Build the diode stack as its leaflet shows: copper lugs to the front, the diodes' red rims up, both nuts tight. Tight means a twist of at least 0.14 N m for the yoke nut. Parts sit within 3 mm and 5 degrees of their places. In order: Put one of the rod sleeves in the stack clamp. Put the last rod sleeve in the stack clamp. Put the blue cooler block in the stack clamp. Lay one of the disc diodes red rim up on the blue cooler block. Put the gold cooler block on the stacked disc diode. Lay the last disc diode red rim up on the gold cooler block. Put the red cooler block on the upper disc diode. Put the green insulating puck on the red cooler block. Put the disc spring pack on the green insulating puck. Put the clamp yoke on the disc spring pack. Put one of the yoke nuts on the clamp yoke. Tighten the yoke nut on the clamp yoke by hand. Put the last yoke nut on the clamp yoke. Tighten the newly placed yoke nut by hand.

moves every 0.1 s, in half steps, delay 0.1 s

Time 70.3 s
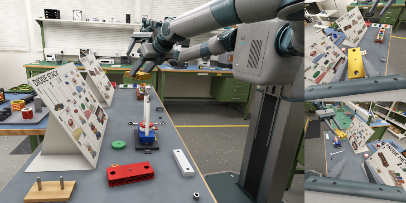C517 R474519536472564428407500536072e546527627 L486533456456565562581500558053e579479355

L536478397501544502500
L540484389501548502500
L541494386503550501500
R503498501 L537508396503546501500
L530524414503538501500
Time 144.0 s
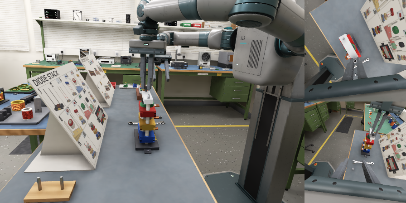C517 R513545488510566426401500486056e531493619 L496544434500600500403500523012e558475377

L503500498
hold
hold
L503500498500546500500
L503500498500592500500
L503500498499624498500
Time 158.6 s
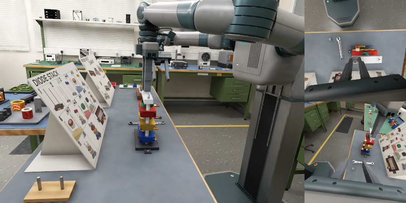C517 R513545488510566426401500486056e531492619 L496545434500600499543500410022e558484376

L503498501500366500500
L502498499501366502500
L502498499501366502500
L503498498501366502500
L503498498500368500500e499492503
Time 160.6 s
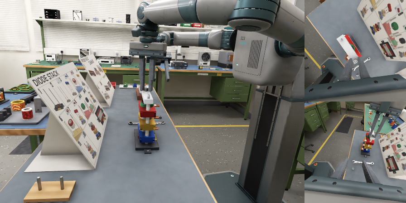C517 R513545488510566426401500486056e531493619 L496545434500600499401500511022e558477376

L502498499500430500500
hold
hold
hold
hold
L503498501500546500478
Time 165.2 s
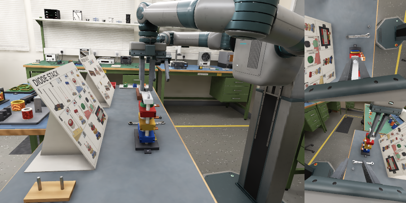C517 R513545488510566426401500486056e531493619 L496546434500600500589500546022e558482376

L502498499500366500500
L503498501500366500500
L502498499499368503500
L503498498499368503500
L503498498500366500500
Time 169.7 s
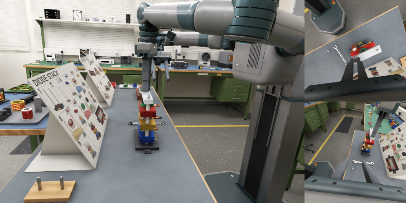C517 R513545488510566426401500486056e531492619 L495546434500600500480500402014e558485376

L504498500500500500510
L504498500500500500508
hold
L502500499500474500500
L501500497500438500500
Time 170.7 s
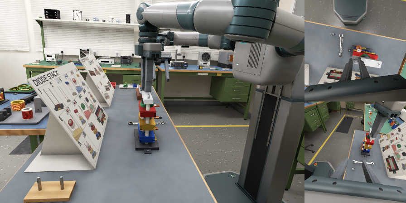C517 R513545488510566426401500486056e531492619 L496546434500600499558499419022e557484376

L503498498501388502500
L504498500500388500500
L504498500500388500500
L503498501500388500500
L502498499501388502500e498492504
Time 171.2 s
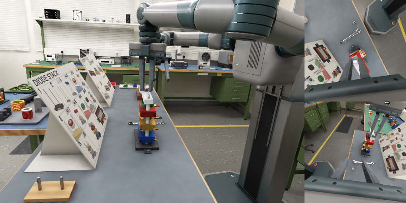C517 R513545488510566426401500486056e531493619 L496546434500600499600500492022e558483376

L502498499501412502500
L503498498500450500500
L503498498500482500500
hold
hold
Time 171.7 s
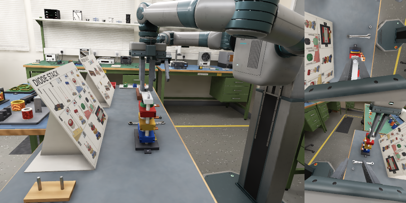C517 R513545488510566426401500486056e531493619 L496546434500600499595500532022e558482376

L503498501500500500478
hold
hold
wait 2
L503498501500514500500
L503498501500536500500
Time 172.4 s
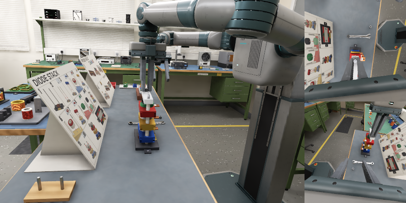C517 R513545488510566426401500486056e531493619 L496546434500600499595500531014e558482376

L503498501500556500500
L503500501500566500500
L503500501500568500500
L504500500500568500500
L503500498500568500500
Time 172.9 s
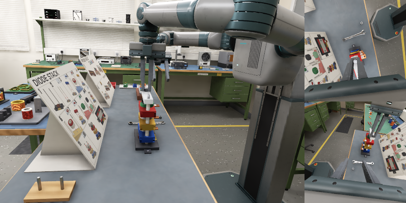C517 R513545488510566426401500486056e531493619 L496546434500600499599500488013e558483376

L503500498500566500500
L503500498502566499500
L503500498500568500500
L503500498500558500500
L503500498500544500500
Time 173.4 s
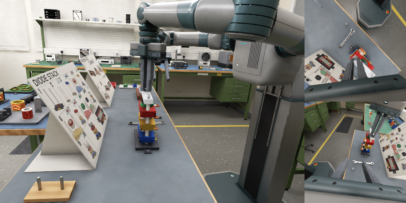C517 R513545488510566426401500486056e531493619 L496546434500600500581500441012e558484376

L502498499500482500500
hold
hold
hold
hold
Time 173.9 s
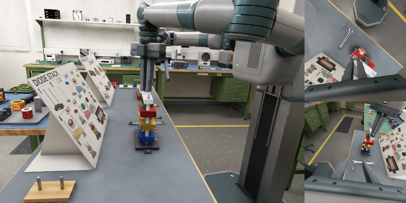C517 R513545488510566426401500486056e531493619 L496546434500600499582500443012e558484376

L503498498500498500517
hold
hold
hold
R503504501500500500491 L503492501
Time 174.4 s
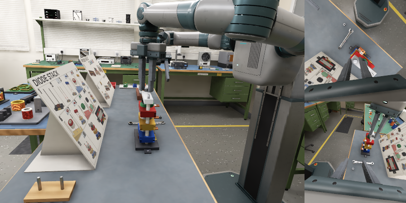C517 R513545488510566426401500486056e531493619 L496546434500600499583500444029e558484376

R502514503 L503482501
R501538509 L503460501503496501500
R501564513 L505436501505492497500
R501590513 L515416505514482492500
R501610509 L528402511527470486500
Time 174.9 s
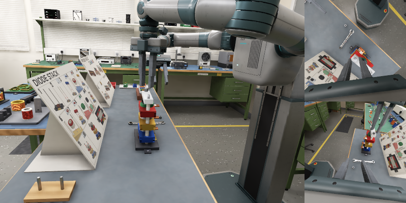C517 R512553490510566426401500486047e532498620 L496538434501600502584500446029e558480376

R500618500e494552487 L543400516536458483500
R503612489e488550477 L559404520541454482500
R505590485 L576424524545452485500
R506562487 L592452528547452488500e571522417
R504534491 L600486531548450490500
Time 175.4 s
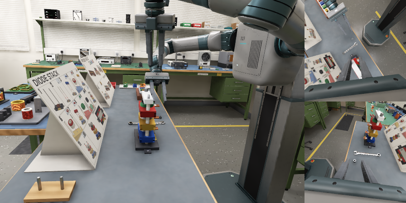C517 R512577489511566426401500486047e530509617 L507518439506595531597501476029e568478364

R503514493 L600518531548450494500
L593540530550450498500
L588554529549452501500
L579552527544456504500
L570542523539462507500
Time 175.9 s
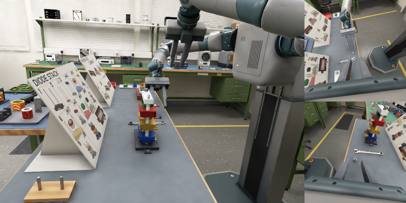C517 R512580488510566426401500486047e530510616 L527524446490578562599501515029e594494343

L555528518532470506500
L541516513522480505500
L526508508513488502500
hold
hold
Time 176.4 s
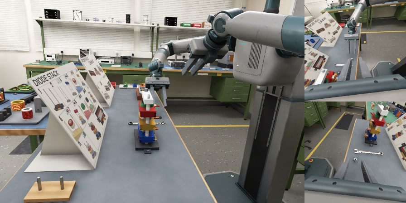C517 R513580488510566426401500486047e530510616 L537529449474564572594500534029e609500337

hold
hold
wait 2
R502498499 L502500503
hold
hold
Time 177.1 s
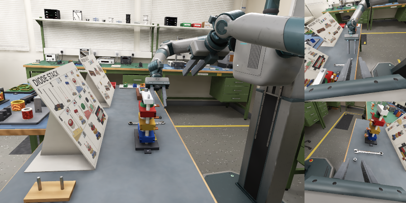C517 R512580488510566426401500486047e530510616 L537530449474564572594500534029e609500337

R502498499
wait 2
R503502498500506500486
R506506494500512500500
R507518481500520500500
R509526469500524500500
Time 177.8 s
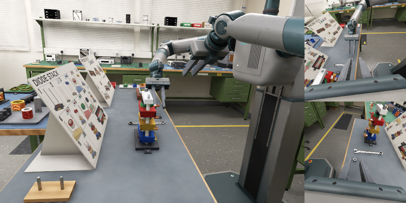C517 R513581487507566426400500491033e529509615 L537530449474564572594500534029e609500337

R508532460500518500500
R506532459
R504528467
R502520476
R502510487
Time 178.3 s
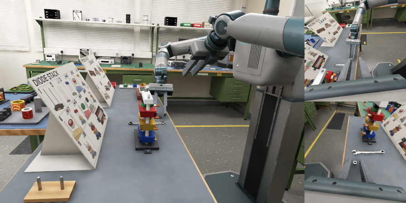C517 R514588479500567425400500500033e526515608 L537530449474564572594500534029e609500337

R501502495e494498490
hold
hold
hold
R503498501500500500467
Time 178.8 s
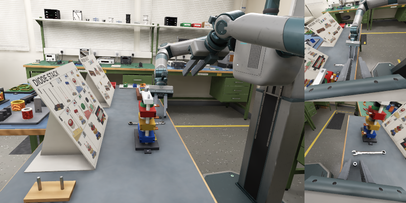C517 R514589478500567425400500500033e525515607 L537530449474564572594500534029e609500337

hold
hold
hold
hold
hold
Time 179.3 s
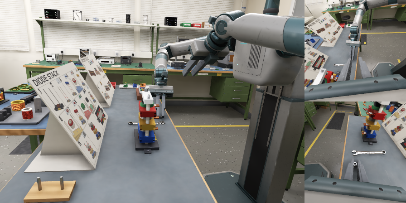C517 R514589478500567425400500500012e525515607 L537530449474564572594500534029e609500337

R501486502
R500472500
R500448493
R500428481500498500500
R495408465e477448477
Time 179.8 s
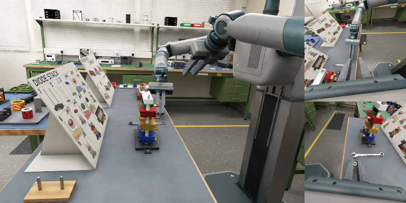C517 R513581477500566425400500500012e525511608 L537530449474564572594500534029e609500337

R491394450500496500500
R489388436500494500500
R489390427500494500500
R487394421500494500500e463442427
R484398416498496501500
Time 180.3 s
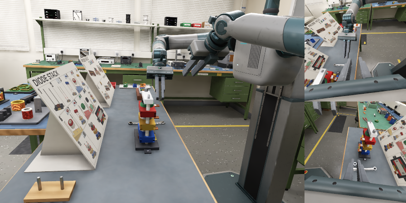C517 R510558463503567426400500497012e517498596 L537530449474564572594500534029e609500337

R483404410498496501500
R480410405498496501500
R478416399498496501500
R478422394498496501500
R478434390498496501500e480468386
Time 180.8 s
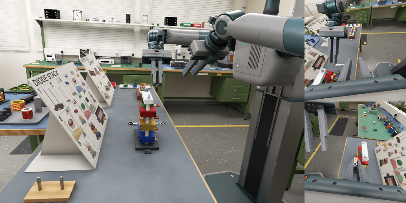C517 R506538441506566426400500493012e511489576 L537530449474564572594500534029e609500337

R477444385498496501500e485474383
R475462382498496501500e489494373
R475480382498496501500e494512375 L502498503
R478506399
R483526422
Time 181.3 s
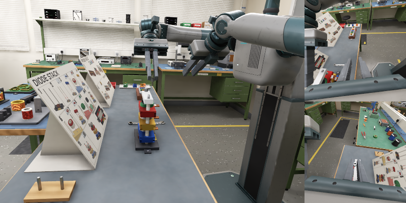C517 R500531414509566426401500489012e509487549 L537530449474564572594500534029e609500337

R489536455499500503500
R496534481
R499522498
hold
hold
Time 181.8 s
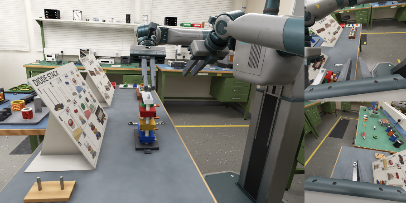C517 R499537408508566426401499489012e509491542 L537530449474564572594500534029e609500337

hold
hold
hold
R502498503
R500498504
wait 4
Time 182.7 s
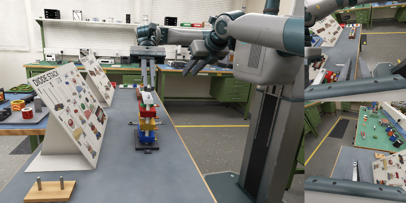C517 R498538408508566426401499489012e509491543 L537530449474564572594500534029e609500337

R504500502
R504502502499500498500
R504508502
R501510502
R501512502
R501510502
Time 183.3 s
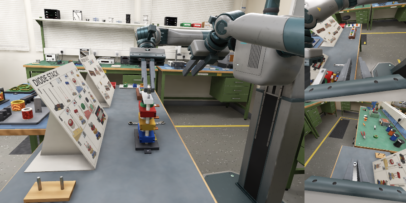C517 R499540408509566425401500489012e509493543 L537530449474564572594500534029e609500337

R504510502
R504508502
R504506502
R502504503
R502502503
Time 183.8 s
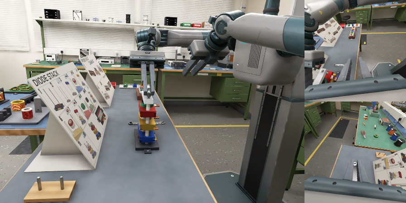C517 R499542408509566425401500489012e509494542 L537530449474564572594500534029e609500337

hold
hold
R504500502500498500517
hold
hold
hold
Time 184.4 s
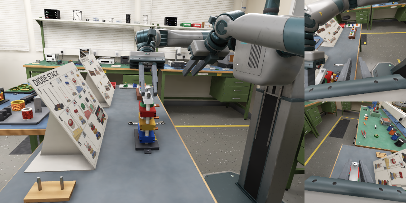C517 R499542408509566426401500488029e509495542 L537530449474564572594500534029e609500337

R501494506 L498496501498496501505
R501488513 L495494499498490501500
R498476527 L484492493495478499500
R497462542 L474490488490466495500
R494448555 L463488481486450492500
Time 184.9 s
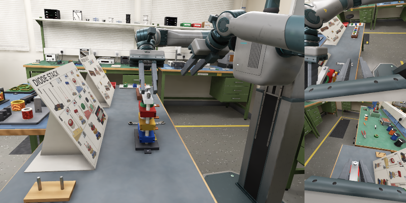C517 R498539412509566426401500488029e509493546 L535529447467567567589500545034e609498337

R494440567 L451484473484436489500e455454515
R492438572 L443482467483424484500e438446526
R493436574 L438480460484416482500
R490438581 L439482457485412479500
R488444592499498498500 L442486454487412478500
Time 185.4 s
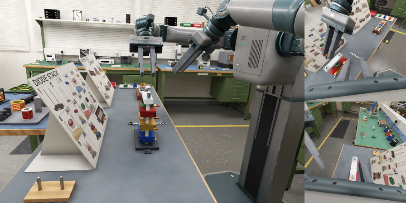C517 R496526427509566425401500488029e509486561 L522526439447578533551498586034e595487343

R482450602497496499500 L444488454490412476500
R480458606e512498586 L446490453492410475500e410446568
R478464602497496499500e515500580 L450492453495410473500
R480470591497496499500 L453496454500410472500
R483480573 L456500454504412472500
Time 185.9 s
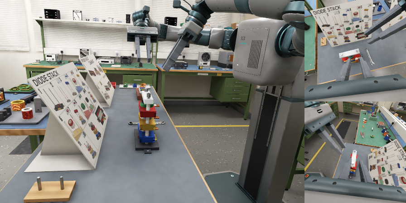C517 R491517449511564424401500486029e512485580 L510524429456589495485498599034e577476357

R489488551500496500500 L459504455508412474500
R494494529 L460508454511412475500
R499496514 L463512455513412478500e459498544
L467518457516414481500e473486533
L470522458518414484500e483490522
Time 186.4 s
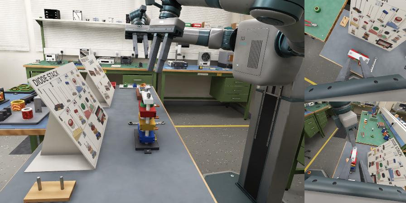C517 R489515457512564424401500484029e513486585 L500526419483597482426499567034e567473367

L476530461521414488500e488506512
L485540464523414491500
L497546472525416494500
L509544480522424498500
L516540488518438499488
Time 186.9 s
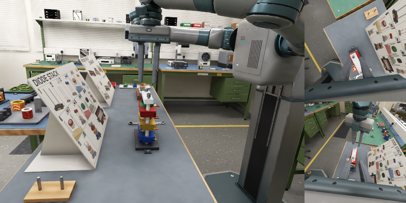C517 R489515457512564424401500484029e513486586 L497535411499600495400499507034e567478366

L516540495512458500500
L511538498507476500500
L505536501
L503526501
L503514501
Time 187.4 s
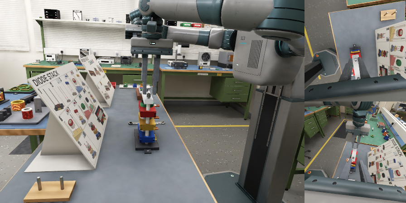C517 R489515457512564424401500484029e513486585 L499544411500600500401500487022e569483362

L503504501
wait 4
R502498499
R503498498
hold
hold
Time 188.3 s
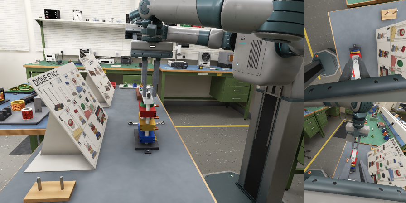C517 R489515456512564424401500484029e513486585 L499545410500600500401500488022e569484362

hold
L503498501500546500478
L503498501500592500500
L503498501500624500500
L505498501500634500500
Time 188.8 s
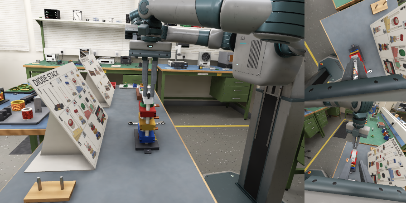C517 R489515456512564424401500484029e513486585 L498544411500600500405500531012e569484362

L505498501500636500500
L504498500500636500500e496500505
L504498500498636501500
L504498500498636501500
L504498500500636500500
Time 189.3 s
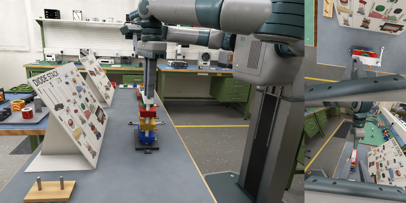C517 R489515456512564424401500484029e513486585 L498545410500600500480500598012e569485362

L505498501500634500500
L505498501500634500500
L505498501500636500500
L505498501500636500500
L505498501500636500500
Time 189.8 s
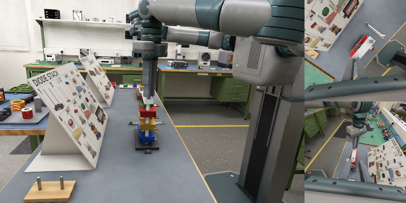C517 R489515456512564424401500484029e513486585 L498545410500600500574500567012e569486362

L505498501500636500500e494500506
L505498501500636500500
L505498501500634500500
L505498501500634500500
L507498503500636500500
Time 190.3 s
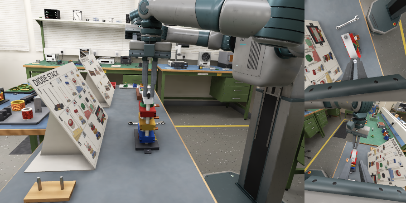C517 R489515456512564424401500484029e513486585 L498545410500600501595500470012e569487362

L507498503498636501500
L507498503498636501500
L507498503500636500500
L508498502500636500500e498502501
L507498500500628500500
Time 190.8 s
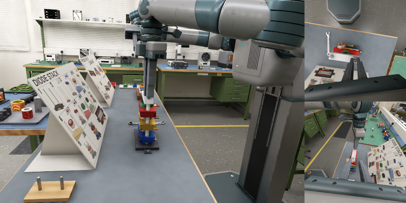C517 R489515456512564424401500484029e513486585 L498545410499600500521501402012e569488362

L507498500499588498500
L507498500499538498510
L507498500499468498500
L507498500500412500500
L503498501500378500500
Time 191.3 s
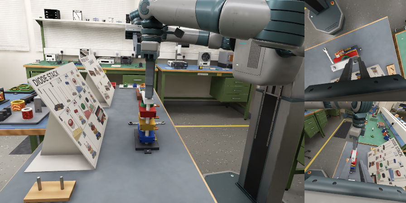C517 R490515456512564424401500484029e513486585 L499545410499600500506500400022e569488362

L501498502502368499500
L501498502502368499500
L503498501502366499500e496492505
L503498501500366500500
L503498501500366500500
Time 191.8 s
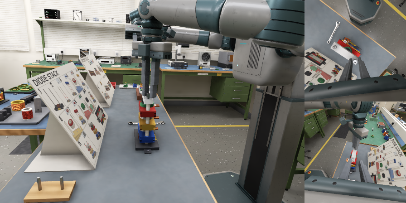C517 R489515456512564424401500484029e513486585 L499545410500600500589500454022e569487362

L501496502500366500500
L503498501502366499500
L503498501500366500500
L503498501500366500500
L501498502500366500500
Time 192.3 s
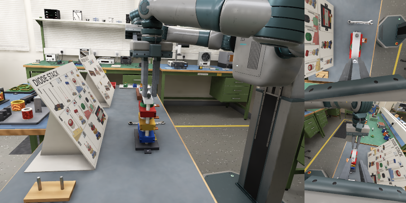C517 R489515456512564424401500484029e513486585 L499545410500600500585500553022e569486362

L501498502500366500500
L503498501500366500500
L503498501500368500500
L503498501500368500500e500496500
L503498501500366500500
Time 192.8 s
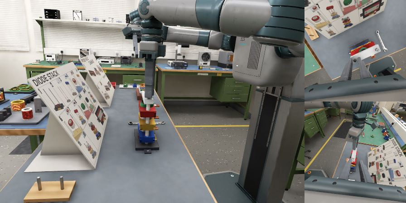C517 R489515456512564424401500484029e513486585 L499545411500600500498500600022e569486362

L503498501500366500500
L503500501500366500500
L502498499500366500500
L502498499500366500500e498492504
L503498501500366500500
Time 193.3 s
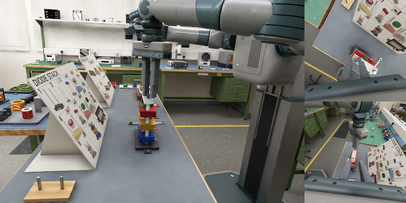C517 R489515456512564424401500484029e513486585 L499545410500600500413500549022e569485362

L503498501500366500500
L501496502500370500500
L503498501500404500500
L503498501500452500478
L503498501500520500500
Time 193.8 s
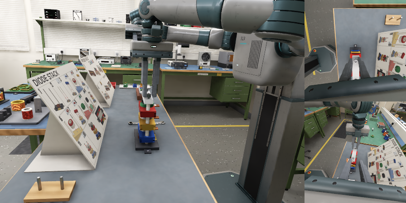C517 R489515456512564424401500484029e513486585 L498545410499600500405499469013e569484362

L505498501501578497500
L505498501500616500500
L505498501500632500500
L505498501500636500500
L507498503500636500500e494500506
